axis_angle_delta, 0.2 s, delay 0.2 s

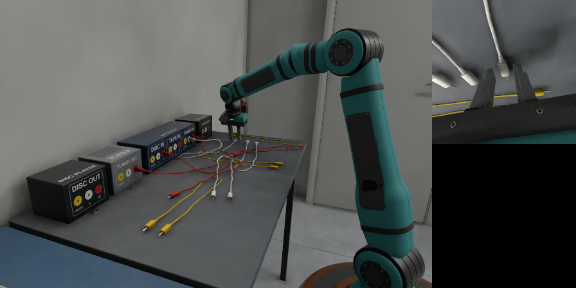R 596 -523 827, -4 -26 -96, 99 -16 0, 28. Camera 361 769 1198, 24 -93 -29, -97 -25 1

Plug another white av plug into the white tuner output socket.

position: 0.0 0.0 -1.0
